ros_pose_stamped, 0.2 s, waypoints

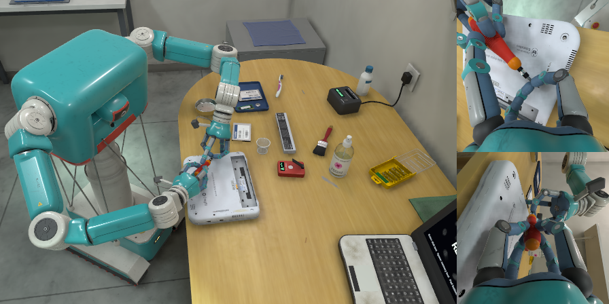R 518 -83 831, -3 98 -19, 70 16 70, 17, tips 0 -16 122, 14 0 122, 0 14 122, -16 0 122. L 515 5 808, 2 -50 -87, -100 -4 0, 0, tips 0 6 111, 86 0 116, 0 -7 111, -86 0 116. Base. Camera 921 -764 1674, -30 65 -69, 90 44 3
right_pose: {position: {x: 0.5181, y: -0.0834, z: 0.8308}, orientation: {x: -0.282, y: -0.719, z: -0.584, w: 0.249}}
right_gripper: {position: 0.0169}
right_thumb: {thumb_x: 0.0000, thumb_y: -0.0159, thumb_z: 0.1218}
right_index: {index_x: 0.0141, index_y: 0.0000, index_z: 0.1223}
right_middle: {middle_x: 0.0000, middle_y: 0.0145, middle_z: 0.1222}
right_ring: {ring_x: -0.0164, ring_y: 0.0000, ring_z: 0.1222}
left_pose: {position: {x: 0.5147, y: 0.0046, z: 0.8084}, orientation: {x: 0.696, y: -0.670, z: 0.186, w: 0.181}}
left_gripper: {position: 0.0000}
left_thumb: {thumb_x: 0.0000, thumb_y: 0.0057, thumb_z: 0.1110}
left_index: {index_x: 0.0860, index_y: 0.0000, index_z: 0.1163}
left_middle: {middle_x: 0.0000, middle_y: -0.0066, middle_z: 0.1113}
left_ring: {ring_x: -0.0862, ring_y: 0.0000, ring_z: 0.1162}
base: {forward: 0.0000, left: 0.0000, turn_left: 0.000}

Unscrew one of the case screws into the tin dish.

right_pose: {position: {x: 0.5177, y: -0.0821, z: 0.8300}, orientation: {x: -0.283, y: -0.719, z: -0.584, w: 0.249}}
right_gripper: {position: 0.0019}
right_thumb: {thumb_x: 0.0000, thumb_y: 0.0073, thumb_z: 0.1067}
right_index: {index_x: -0.0170, index_y: 0.0080, index_z: 0.0997}
right_middle: {middle_x: 0.0050, middle_y: -0.0205, middle_z: 0.0942}
right_ring: {ring_x: 0.0135, ring_y: 0.0090, ring_z: 0.1013}
left_pose: {position: {x: 0.5146, y: 0.0044, z: 0.8085}, orientation: {x: 0.696, y: -0.670, z: 0.186, w: 0.181}}
left_thumb: {thumb_x: 0.0000, thumb_y: 0.0033, thumb_z: 0.1096}
left_index: {index_x: 0.0854, index_y: 0.0000, index_z: 0.1164}
left_middle: {middle_x: 0.0000, middle_y: -0.0026, middle_z: 0.1088}
left_ring: {ring_x: -0.0853, ring_y: 0.0000, ring_z: 0.1162}
